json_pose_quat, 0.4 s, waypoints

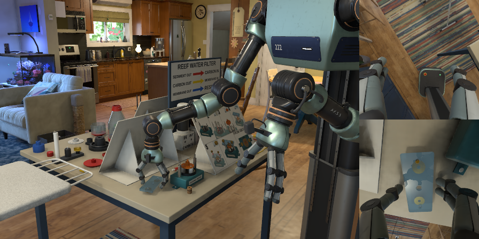R 486 -311 824, 0 0 -100, -80 60 0, 67, tips 0 -43 146, 12 42 147, -12 42 146. L 368 243 1062, 34 0 -94, 0 -100 0, 126, tips 0 75 145, 12 -74 147, -12 -74 147. Base. Camera 748 845 1386, -30 -92 -25, -95 31 1
{"right": {"position": [0.486, -0.311, 0.824], "rotation": [0.000, 0.448, -0.894, 0.001], "gripper": 0.067, "thumb": [0.000, -0.043, 0.146], "index": [0.012, 0.042, 0.147], "middle": [-0.012, 0.042, 0.146]}, "left": {"position": [0.368, 0.243, 1.062], "rotation": [0.001, 0.985, 0.001, 0.175], "gripper": 0.126, "thumb": [0.000, 0.075, 0.145], "index": [0.012, -0.074, 0.147], "middle": [-0.012, -0.074, 0.147]}, "base": [0.000, 0.000, 0.000]}

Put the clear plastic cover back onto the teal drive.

{"right": {"position": [0.485, -0.311, 0.824], "rotation": [-0.001, 0.447, -0.895, 0.001], "gripper": 0.055, "thumb": [0.000, -0.036, 0.146], "index": [0.012, 0.035, 0.147], "middle": [-0.012, 0.035, 0.146]}, "left": {"position": [0.369, 0.243, 1.062], "rotation": [0.003, 0.984, 0.002, 0.177]}, "base": [-0.001, 0.000, 0.000]}
